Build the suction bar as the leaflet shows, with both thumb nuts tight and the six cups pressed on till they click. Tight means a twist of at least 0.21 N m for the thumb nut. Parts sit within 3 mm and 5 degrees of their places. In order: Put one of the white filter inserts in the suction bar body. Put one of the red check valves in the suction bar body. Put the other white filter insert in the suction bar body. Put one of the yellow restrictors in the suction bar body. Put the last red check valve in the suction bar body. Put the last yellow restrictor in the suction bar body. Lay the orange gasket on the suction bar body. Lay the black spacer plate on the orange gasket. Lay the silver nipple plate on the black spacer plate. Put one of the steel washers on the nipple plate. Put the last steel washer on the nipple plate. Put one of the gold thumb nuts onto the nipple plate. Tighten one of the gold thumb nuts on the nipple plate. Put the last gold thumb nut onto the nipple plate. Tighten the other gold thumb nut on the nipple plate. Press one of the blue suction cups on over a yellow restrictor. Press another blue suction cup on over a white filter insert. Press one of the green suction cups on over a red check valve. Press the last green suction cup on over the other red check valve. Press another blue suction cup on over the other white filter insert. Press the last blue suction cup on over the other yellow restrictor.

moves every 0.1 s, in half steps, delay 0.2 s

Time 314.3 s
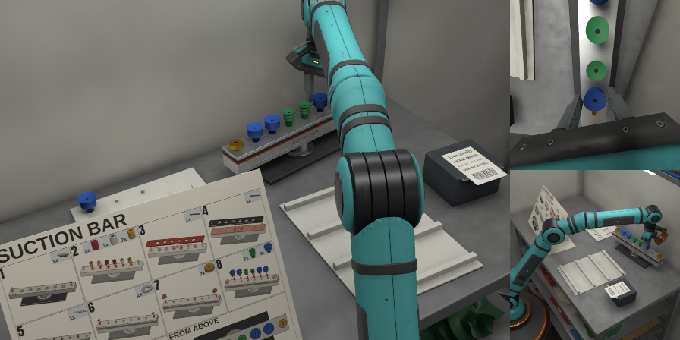C536 R532682570499600501421499561050

R405454445
R378482430500502500500
R364502421
R360510416
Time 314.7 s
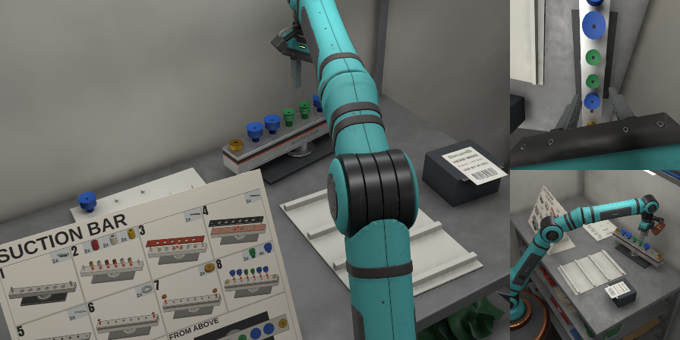C536 R519673563500600501421499561050

R359510417498502501500
R359510417
R359512418498502501500
R359510415500502500500
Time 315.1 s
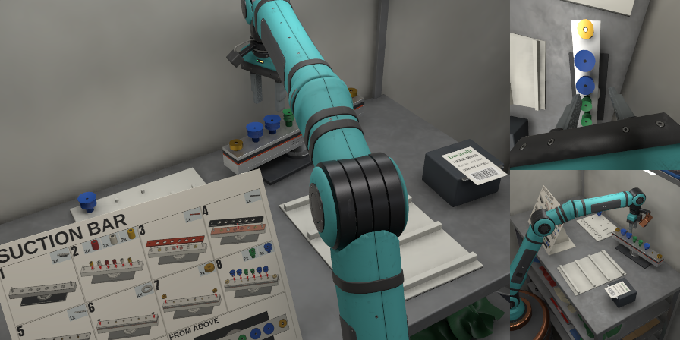C536 R496675550500600501422500562050

R359510416
R358510416500502500500
R358512419
R357514422
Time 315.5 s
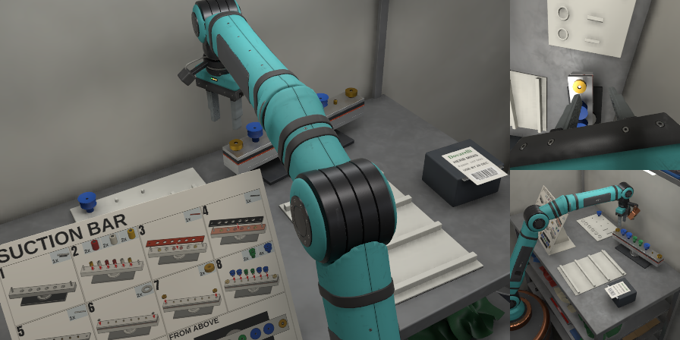C536 R473677536501600501422500563050

R356516424500502503500
R354520428501502504500
R352524435502502506500
R351528442505502506500
